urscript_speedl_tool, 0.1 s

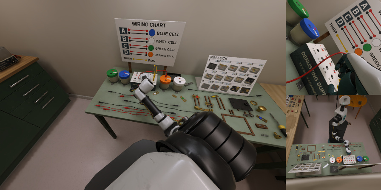R 20 541 588, 21 86 46, -29 -40 87, 25, tips 16 19 107, 16 75 108, 6 44 74, -10 40 66, -21 39 59. Base. Head -38 50. Camera 657, 0 77 64, 100 0 0

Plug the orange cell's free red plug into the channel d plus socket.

speedl(in_tool([0.258, -0.066, 0.045, 0.54, 0.80, 0.69]), a=5)
rq_move(187)
set_thumb([0.000, 0.000, 0.000])
set_index([0.000, 0.000, 0.000])
set_middle([0.000, 0.000, 0.000])
set_ring([0.000, 0.000, 0.000])
set_little([0.000, 0.000, 0.000])
set_base([0.000, 0.000, 0.00])
set_head([0.00, 0.00])
